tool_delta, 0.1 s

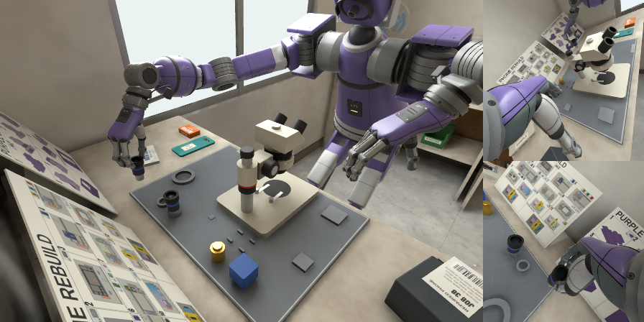R -291 393 604, 0 100 -1, -40 -1 -92, 29, tips 15 24 124, 24 69 125, 6 68 125, -10 43 56. L 266 300 424, 0 100 0, 100 0 7, 96, tips 15 16 121, 21 -110 122, 4 -110 123, -13 -111 119. Base. Camera 514, -1 55 83, 100 1 0

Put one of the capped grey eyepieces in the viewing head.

R500500448500500500485t503529490i497484496m500487495r500499500 L500500500500500500499t500500500m500500500r500500500 B500500500
